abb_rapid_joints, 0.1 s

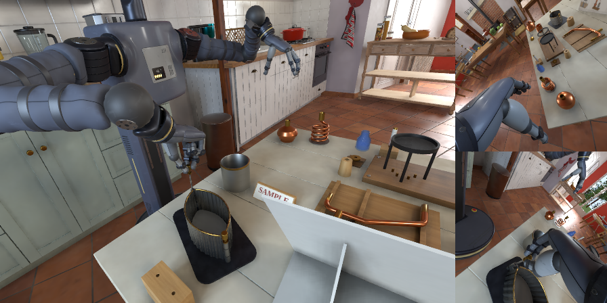R joints 71 75 -77 106 122 -69 -71, 424 -282 902, 0 7 -100, -5 100 7, 4, tips 15 37 124, 24 56 126, 6 56 126, -10 43 56, -22 42 51. L joints 58 61 -36 129 61 -97 51, 473 265 1019, 0 0 -100, -100 0 0, 96, tips 15 12 123, 21 -106 124, 4 -106 125, -12 -107 122, -28 -104 102. Torso joints 641. Camera 757 -617 1181, -47 74 -48, 87 49 -9
T_ROB_R: MoveAbsJ [71.1,75.3,-77.1,106.2,122.5,-69.0,-70.7], vmax, fine, tool0;
T_ROB_R: g_MoveTo 3.8;
T_ROB_R: Set_thumb [15.1,37.3,124.2];
T_ROB_R: Set_index [23.8,56.1,125.5];
T_ROB_R: Set_middle [5.8,56.1,125.6];
T_ROB_R: Set_ring [-9.8,42.9,56.2];
T_ROB_R: Set_little [-22.0,42.1,51.0];
T_ROB_L: MoveAbsJ [57.7,61.4,-36.1,129.1,61.5,-97.4,51.2], vmax, fine, tool0;
T_ROB_L: g_MoveTo 96.0;
T_ROB_L: Set_thumb [15.1,12.0,123.1];
T_ROB_L: Set_index [21.1,-105.7,124.2];
T_ROB_L: Set_middle [4.0,-106.2,125.3];
T_ROB_L: Set_ring [-12.5,-106.9,121.5];
T_ROB_L: Set_little [-28.1,-104.4,102.2];
Set_torso [641.2];

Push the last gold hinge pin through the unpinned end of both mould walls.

T_ROB_R: MoveAbsJ [70.5,75.2,-77.3,106.2,122.2,-68.3,-71.1], vmax, fine, tool0;
T_ROB_R: g_MoveTo 0.0;
T_ROB_R: Set_thumb [16.3,47.3,121.2];
T_ROB_R: Set_index [22.5,50.5,123.6];
T_ROB_R: Set_middle [5.7,51.8,123.9];
T_ROB_R: Set_ring [-10.0,42.2,55.8];
T_ROB_R: Set_little [-21.4,41.3,50.7];
